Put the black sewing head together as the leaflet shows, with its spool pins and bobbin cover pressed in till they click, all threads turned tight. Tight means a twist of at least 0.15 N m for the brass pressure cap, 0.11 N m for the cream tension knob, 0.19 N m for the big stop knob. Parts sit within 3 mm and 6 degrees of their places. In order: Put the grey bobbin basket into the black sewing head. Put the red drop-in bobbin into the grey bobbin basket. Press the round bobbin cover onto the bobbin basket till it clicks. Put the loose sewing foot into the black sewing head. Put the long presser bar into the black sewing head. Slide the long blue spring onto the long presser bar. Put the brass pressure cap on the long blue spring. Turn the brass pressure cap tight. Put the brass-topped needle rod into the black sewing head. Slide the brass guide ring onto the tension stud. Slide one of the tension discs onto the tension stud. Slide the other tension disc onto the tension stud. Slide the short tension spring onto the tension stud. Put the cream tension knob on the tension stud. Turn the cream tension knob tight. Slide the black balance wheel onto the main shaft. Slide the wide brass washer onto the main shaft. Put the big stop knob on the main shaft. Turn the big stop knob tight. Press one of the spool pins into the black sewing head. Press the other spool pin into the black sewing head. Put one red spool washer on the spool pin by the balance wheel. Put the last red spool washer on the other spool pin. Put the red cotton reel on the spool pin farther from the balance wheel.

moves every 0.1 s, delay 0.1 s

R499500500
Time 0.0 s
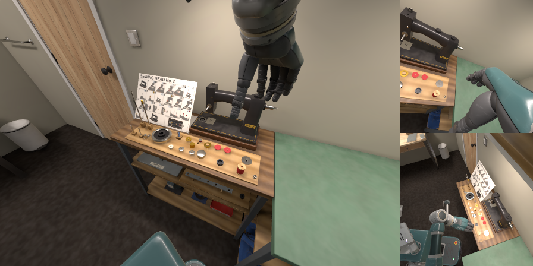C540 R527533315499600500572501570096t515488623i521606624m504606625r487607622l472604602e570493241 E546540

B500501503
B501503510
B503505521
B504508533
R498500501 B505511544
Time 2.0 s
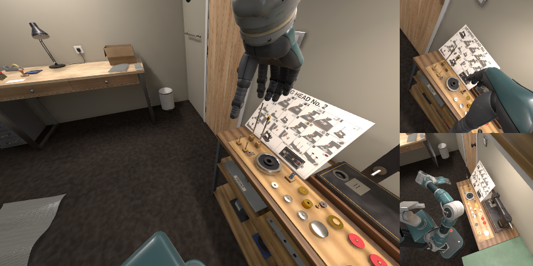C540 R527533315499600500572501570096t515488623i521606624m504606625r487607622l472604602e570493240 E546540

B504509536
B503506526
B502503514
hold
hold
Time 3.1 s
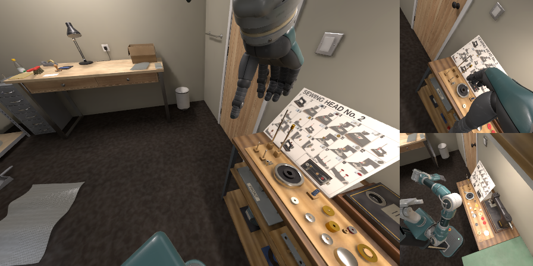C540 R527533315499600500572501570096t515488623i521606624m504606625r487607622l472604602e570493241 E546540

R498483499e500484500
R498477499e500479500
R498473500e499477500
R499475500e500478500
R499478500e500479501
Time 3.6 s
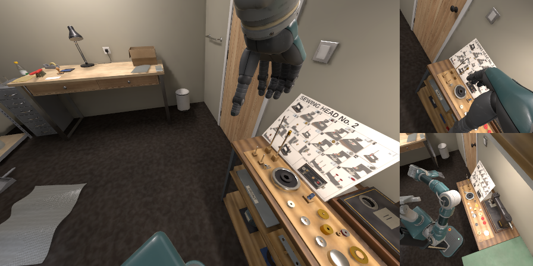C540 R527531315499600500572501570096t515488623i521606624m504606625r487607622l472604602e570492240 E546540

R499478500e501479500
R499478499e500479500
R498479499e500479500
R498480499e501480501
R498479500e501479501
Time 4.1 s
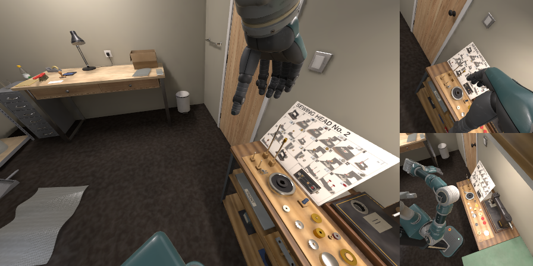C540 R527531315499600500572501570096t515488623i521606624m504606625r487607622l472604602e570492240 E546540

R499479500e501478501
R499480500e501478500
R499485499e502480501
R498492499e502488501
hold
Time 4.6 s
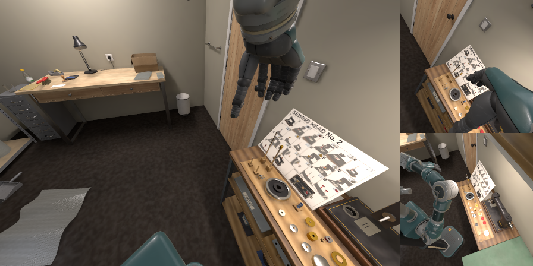C540 R527533315499600500572501570096t515488623i521606624m504606625r487607622l472604602e570493241 E546540

hold
R499499500
hold
hold
E490500
E467502
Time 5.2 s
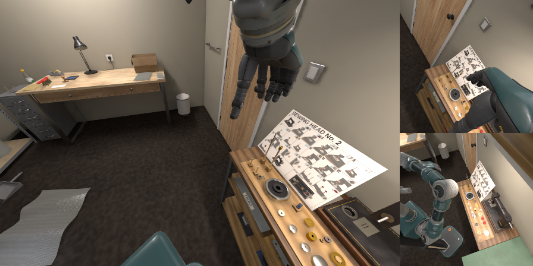C540 R527533315499600500571501570096t515488623i521606624m504606625r487607622l472604602e570493241 E545540

E433503
E399505
E371506
E353507
E347507
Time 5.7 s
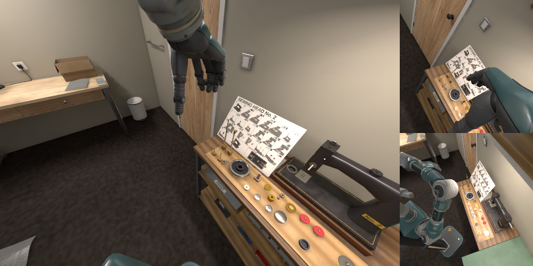C542 R482533318499600499529501596096t515488623i521606624m504606625r487607622l472604602e556492273 E517542

E354507
E374506
E405505
E442503
hold
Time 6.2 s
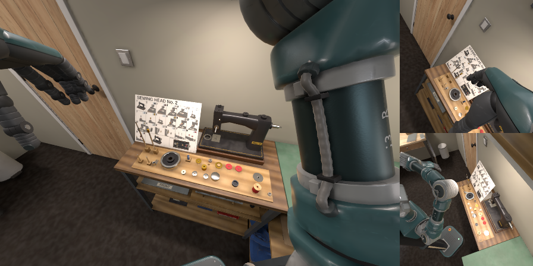C544 R434532292500600499468501595096t515488623i521606624m504606625r487607622l472604602e520492298 E482544

hold
hold
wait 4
R499500498499500500500
R498502497498500501500
R496505495495500503500
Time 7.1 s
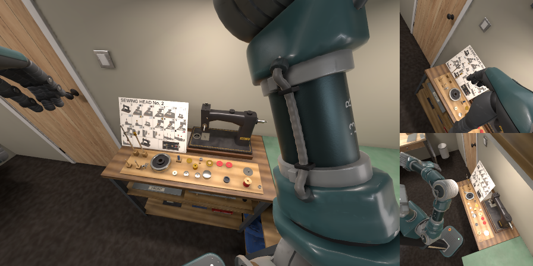C544 R432532289500600498465502594096t515488623i521606624m504606625r487607622l472604602e518492299 E479544

R494509493492501505500
R492511491488501507500
R490513489485502508500
R488514487482502509500
R487514484478503510500
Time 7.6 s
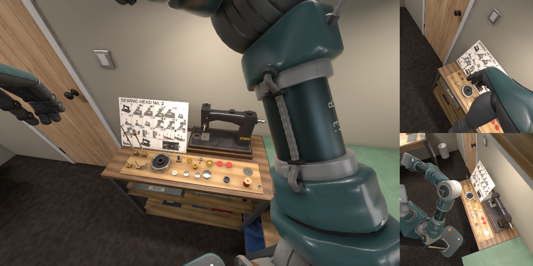C544 R428537285489597479466516593096t515488623i521606624m504606625r487607622l472604602e517498306 E479544

R487513482474505511500e502523520
R487512480471507511500
R487509478468508511500
R487505477464510510500
R487502479461512509500
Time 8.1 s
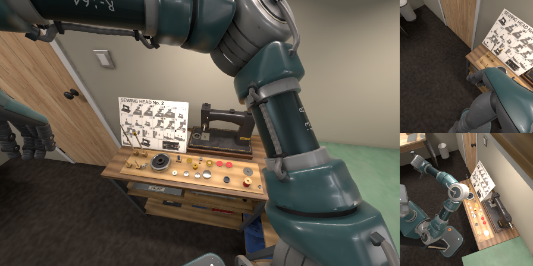C544 R420542274467572438469553579096t515488623i521606624m504606625r487607622l472604602e519512317 E479544

R488497481457513508500
R490492485454515507500
R492487490450516504500
R494484497447516502500
R495483506444516499500
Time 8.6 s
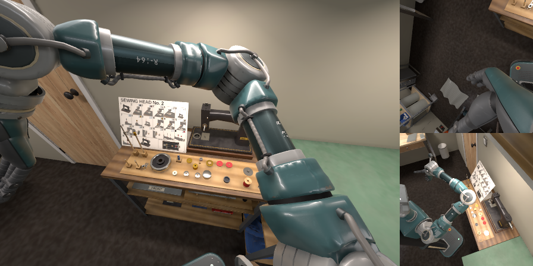C544 R414535266442505419475594523096t515488623i521606624m504606625r487607622l472604602e523536327 E479544

R497483516442516497500
R498485526440516495500
R501489534438515493500e516565502
R503496543436513492500
R506505551434511492500
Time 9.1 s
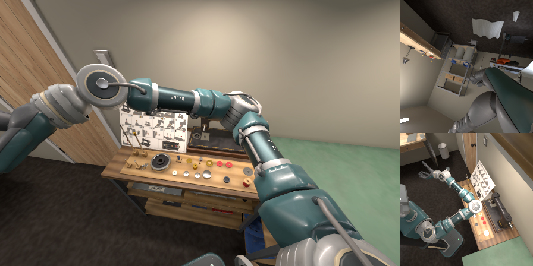C544 R413526280422446470476571434096t515488623i521606624m504606625r487607622l472604602e531566330 E479544

R508514556433510492500
R512524559432509493500
R515535561433509494500
R518547562434510495500
R523556562435512497500e527551470
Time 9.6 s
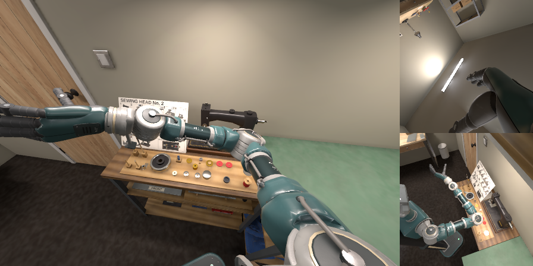C544 R419539314416468545464470412096t515488623i521606624m504606625r487607622l472604602e544594321 E479544

R528565559436514500500e529546468
R534571554439516503500e529540466
R538577546442518504500e529536464
R543581537444519505500e529531463
R547581527445521507500e527526463
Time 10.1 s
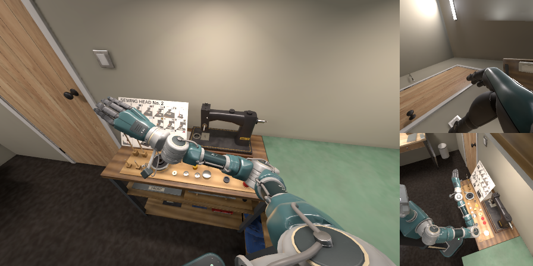C544 R436577342432533565454411496096t515488623i521606624m504606625r487607622l472604602e559614304 E479544

R548574518448523510500e524521466
R545561511454524512500e518515471
R541548506460524514500e513512476
R538537503466524515500e510509480
R535530500471524515500e508508483
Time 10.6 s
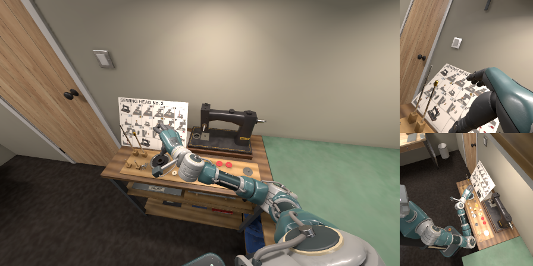C544 R460611349443568546488438577096t515488623i521606624m504606625r487607622l472604602e568622289 E479544

R532525499475524515500e506506485
R530522497478523514500e505505486
R528519496482522512500e504505488
R526517495484520511500e504504489
R523514494487518510500e504503491
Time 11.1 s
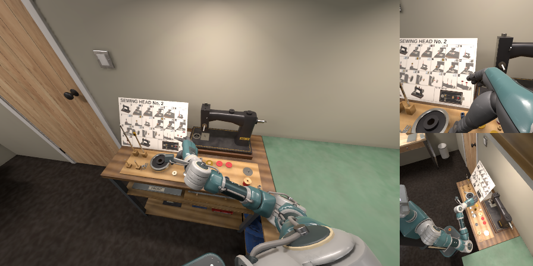C544 R477624348442571541535476591096t515488623i521606624m504606625r487607622l472604602e571625282 E479544

R521512494489516508500e504502492
R518510495491514506500e503502493
R515509495493512505500e502502494
R511507495495509504500e502501496
R507504496497506502500e502501497
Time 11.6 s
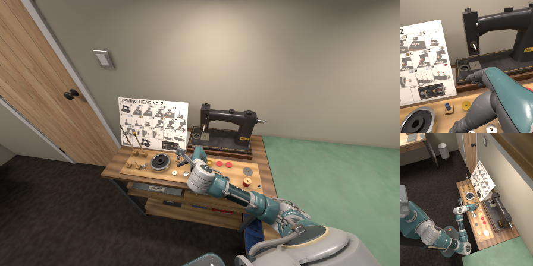C544 R487630345444570543559497581096t515488623i521606624m504606625r487607622l472604602e572626278 E479544

R504502497498503501500e501500498
Re501500499
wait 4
R499499498
hold
hold
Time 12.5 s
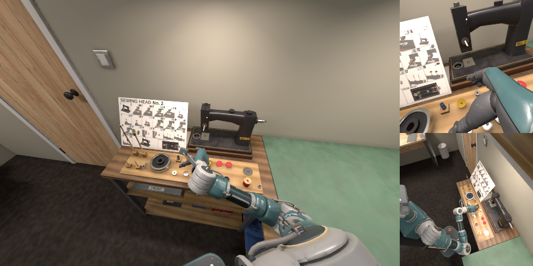C544 R488631345445571544562500578096t515488623i521606624m504606625r487607622l472604602e572626278 E479544

hold
Rm500499500
Ri498500500m500485500r500492501l500499501
Ri496500500m500453485r500462496l502480507
Ri495500500m501446465r502438471l505448498
Rm502460454r502448450l507438471
Ri498500500m502484466r503476452l505461452
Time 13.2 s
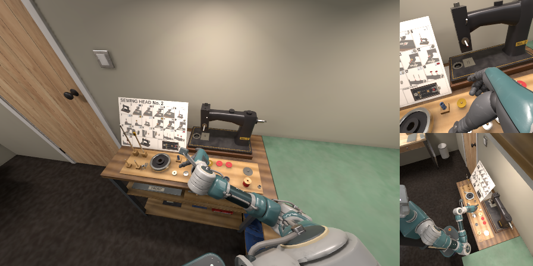C544 R488631344444571544562500578076t515488623i517605624m505553600r488551604l475563606e572626278 E479544

Rl502488465
Rm501499495l500501484
hold
R503500498501502500500t500505501i500495501r500500499l500501497
R509503496503506501500t500511502i500489502
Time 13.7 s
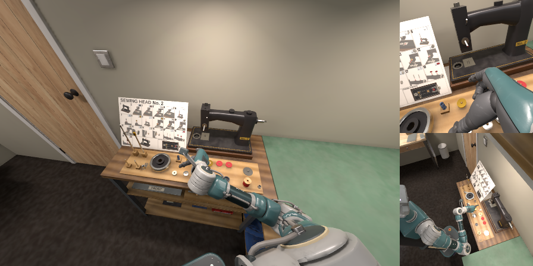C544 R488631345445571544562500578072t515488623i515605624m507544575r490540567l478539561e573626277 E479544

R520508491504510501500t500512501i500488501
R534512486504515501500t500512500i500487500e518500474
R545514483503517501500t500510500i500489500e524496470
R549515482501518501500t500511500i500488500e526493470
R550516481499517500500t500512500i500489500e526490471
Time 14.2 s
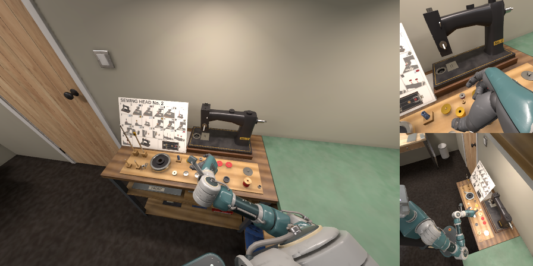C544 R505636340455567559578497563044t515506625i515585625m507544575r490540566l478539560e582625265 E479544

R549515481497516500500t500510500i500495500e526488473
R548517482496515500500t500502500i500496500e526486475
R545520483496514500500t500502500e524485476
R536524486497511500500i500496500m500500499e518487480
R523526491498507500500t501512498i501488498m500500497r500500498l501500498e511492485
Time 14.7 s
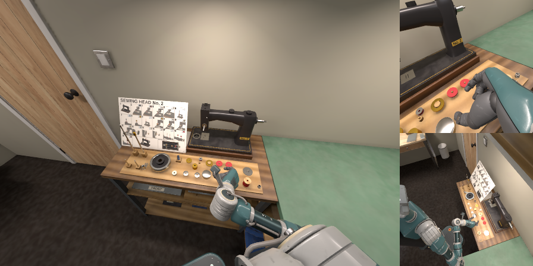C544 R530645331471570565592500540029t515516625i515576626m507544575r490540566l478539560e593619252 E479544

R511521496499504499500t500502500i500499500m499500500r499500500l501500500e504497491
R503510498i499504500r500500501
R500502499m500500501r500500501
R499500499
Rt500499500
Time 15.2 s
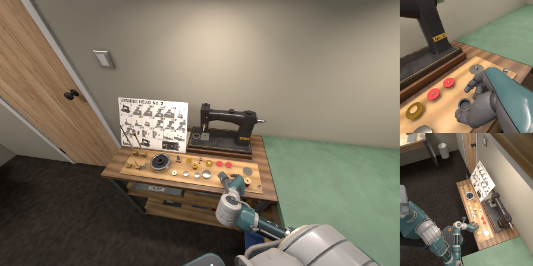C544 R535652329475571566594500535026t515519625i515575625m506544574r490540566l479539560e594618250 E479544

R499502500t500501500i500499500
R499507500
R499510500
R499510499
R499507499t500506500i500496500
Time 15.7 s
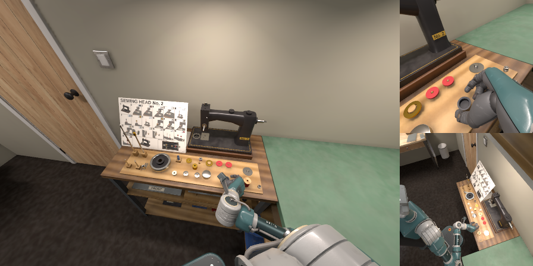C544 R534655330475571566593500536025t515519625i515575625m506544574r490540566l479539560e593619249 E479544

R499505499
Rt500505500i500496500
R499501500t500505500i500496500
Rt500505500i500496500
Rt500501500i500500501
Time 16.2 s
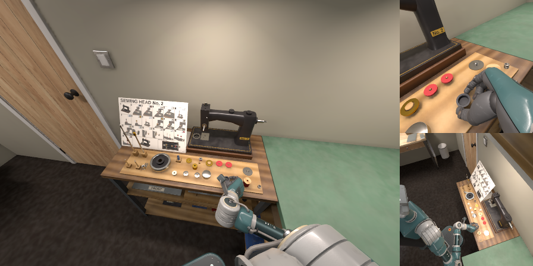C544 R534657330475571566593500536016t516526625i515570625m506544574r490540566l479539560e593619249 E479544

Rt500504498i501496499r500500499l500500499
Rt500508498i501491498m500500497r500500497l500500497
Rt500508498
Rt500508498m500500497r500500497l501500497
Ri501492498m500500497r500500497
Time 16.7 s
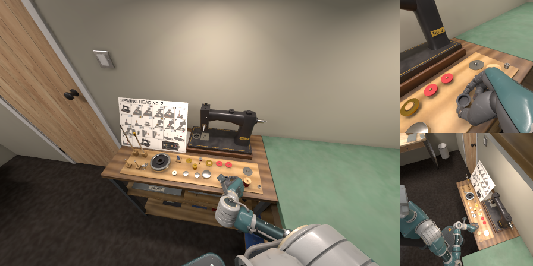C544 R534657330475571566593500536014t515527624i515569625m506544571r490540563l479539557e593619249 E479544

R499498499m500500497r500500497l501501498
R500495499m500500497r500500497l500500498
R498488502
R495481506t501509498m500500497r500501497l500500498e500500510
R489477516500501501500e492506518
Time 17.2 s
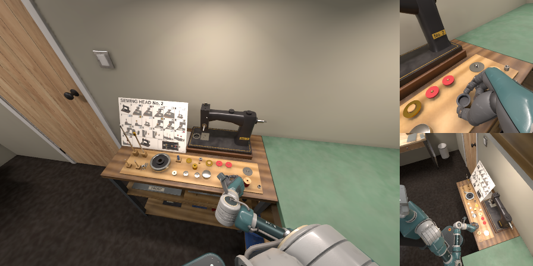C544 R534653331475571566593500536014t515527624i515569625m507544567r490540559l479540554e593619250 E479544

R483476528m500500497l500501498e481513526
R477477537500502502500e470518532
R474478542500503502500m500501498r499501499e465518537
R473480544500503502500e461515539
R472481545500503501500r500501499l500501499e459511540
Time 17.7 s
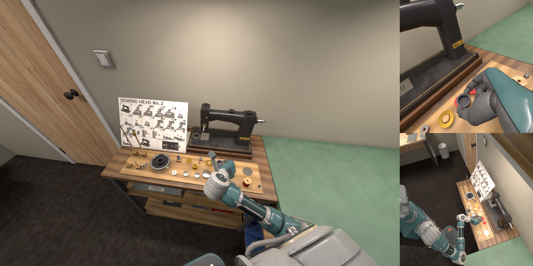C544 R523641349475570567595503532015t515527624i515569625m507545563r490541557l478541552e578627267 E479544

R471483545501504501500e456507540
R469484544501505501500e454503540
R467487543500507501500r499501499e450499539
R464490541500509501500e445495537
R461500534500512500500e441493531
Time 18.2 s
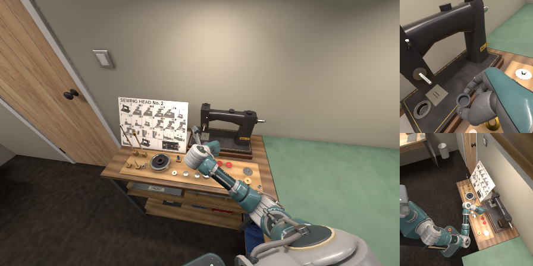C544 R507635373482570569598505521015t515527624i515569625m507545563r490542556l478542551e552628287 E479544

R461513522499515498500
R468519518499515497500
R480519524500511497500
R492514530500506498500
R500509529
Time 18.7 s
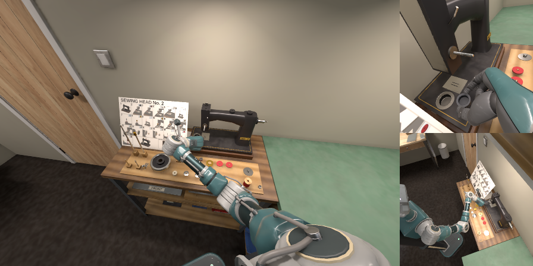C544 R495643386499571570600500501015t515527624i515569625m507545563r489543556l478542551e529623297 E479544

R503504521500501500500
R502501509
hold
hold
hold
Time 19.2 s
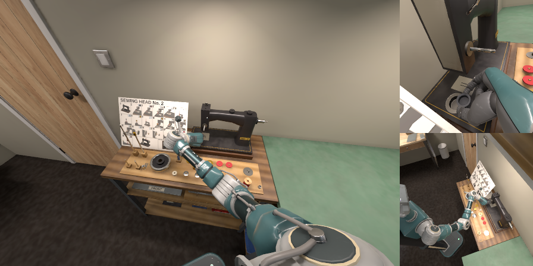C544 R495644392500571570600500500015t515527624i515569625m507545563r489543556l478542551e526620299 E479544

R499501507500500501500
R499502514501500502500
R499503515
R500505510501500501500
R500504505
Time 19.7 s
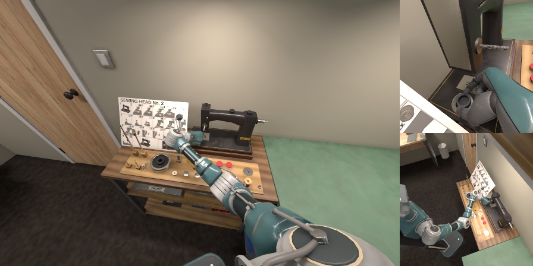C544 R495646397499571571600502500015t515527624i515569625m507545563r489543556l478542551e524618301 E479544

R501503501499500500500t501506499i500494499
R500501499t500502500i500498500
R500500499t500499500i500501500
Rt500499500
Rt500498500i500502500
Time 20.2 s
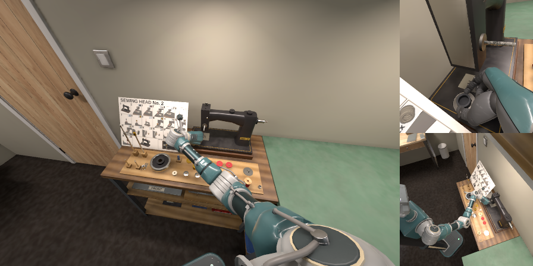C544 R495647398499571570600502500017t515525624i515570625m507545563r489543556l478542551e524618302 E479544

Rt500498500i500502500
Rt500497500i500503500
Rt500496500i500502500m500499504r500500503l501498502
Rm500498507r500499503l501497503
Rt500497500m500498507r500498507l501498505
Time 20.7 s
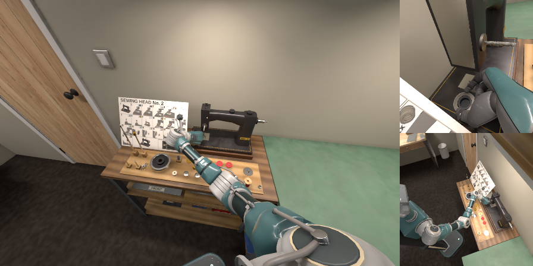C544 R496647398499571570600502500022t515521624i515573625m507543567r490542558l478540553e524618302 E479544

Rm500500505
Rt500499500r500499504l500500503
hold
hold
R498494488e506503498
R497489475
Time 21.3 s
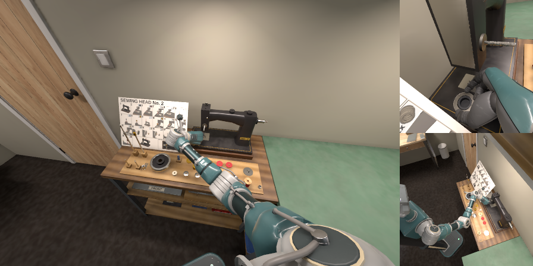C544 R496647398499571570600502500023t515520624i515573625m507543572r490540564l478539557e525618302 E479544

R497486459499498500500m500500501r500500501l501500501
R497487451499495500500t500503500i500498500m500500503r500500503l501500502
R500492457499489500500t500504500i500497500m500500502r500500502
R503498470498484500500t500502500i500498500e535513482
R507502478496481500500t500503500i500497500e539508486
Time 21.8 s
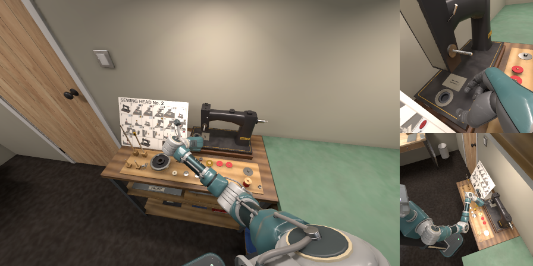C544 R495641379491572568599503510020t515523624i515571625m507543574r490540566l479539559e537627292 E479544

R508504480493482500500t500499500i500499500e536505488
R511505477488489497500t500499500e523503492
R511505474485497495500t500499500i500501500e509501497
R510507475484504493500
R509511479485508493500
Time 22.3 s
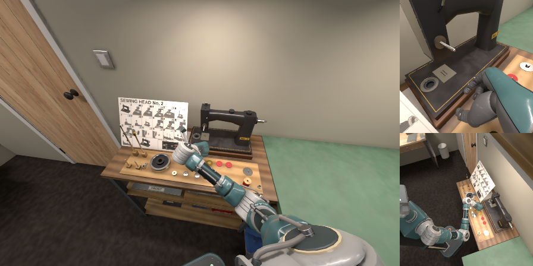C544 R499644366482584551596504528019t515523624i515571625m507543574r490540566l479539559e546629288 E479544

R506518486489508494500
R504523491494505496500
R502517495
hold
hold
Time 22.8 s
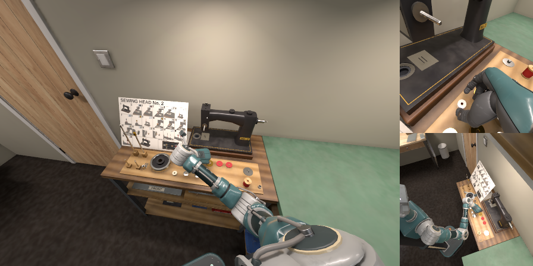C544 R502653361492591541598500520020t515523624i515571625m507543574r490540566l479539559e543630286 E479544

hold
R499504500500501500500t500502500i500498500
R499509500t500505499i500496499r500500499
R499510500t500501500i500499500r501500500
R499508499t500503500i500497500
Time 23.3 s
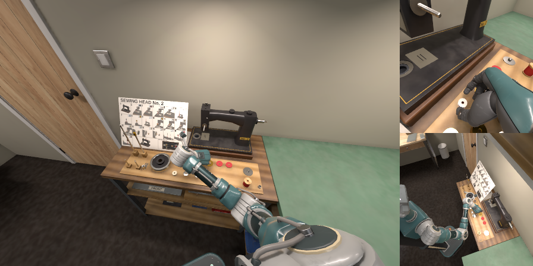C544 R502656361493591541598500519015t515526624i515568625m507543574r490540565l479539559e543630286 E479544

R499505499t500500501i500500501r500500501
R499503499t500504500i500496500
R499502499t500505500i500495500
Rt500505500i500494500
Rt500504500i500495500
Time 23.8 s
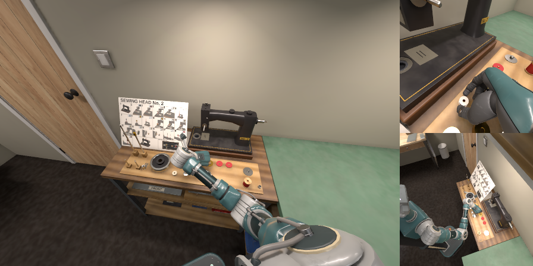C544 R502658361493591541598500519009t515530625i515564626m507543574r490540566l479539559e542631285 E479544

Rt500501500i500499500
R500499499t500504498i500496498m500500499r500500498l500500499
Rm500500497r500500497l500500498
Rt500506499i501494499r500500497l500500497
Rm500500497r500500497
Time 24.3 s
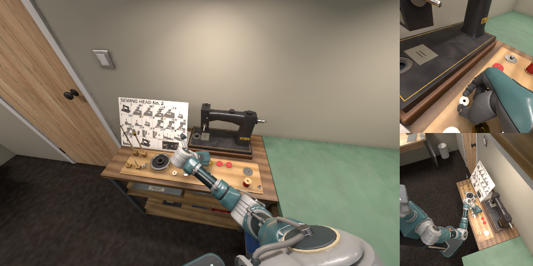C544 R502658361492591541598500519007t515531624i515562625m507543572r490540564l479539557e542630285 E479544

R499498499m500500497r500501498l500501498
R499492499r500501498
R501486499
R507482500501497501500e512497505
R514483502503494503500t500503499i500498499m500500499e523497502
